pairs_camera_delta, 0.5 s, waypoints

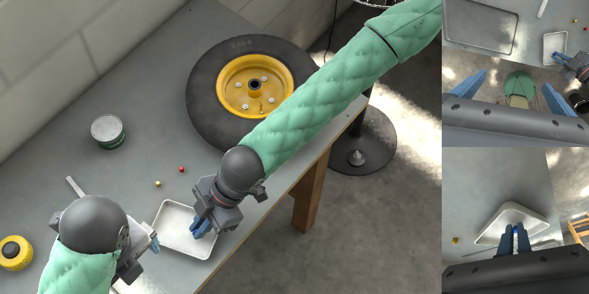R -49 175 1236, -44 64 63, 47 76 -44, 9. L -151 205 946, 6 47 88, 67 -67 32, 110. Camera 1190, -6 -47 -88

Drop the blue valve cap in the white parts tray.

R: position x=+0 y=-2 z=-2 rotation rx=+0.0 ry=-0.1 rz=+0.0 grip=+21 | L: position x=+0 y=+0 z=+0 rotation rx=+0.0 ry=-0.1 rz=+0.0
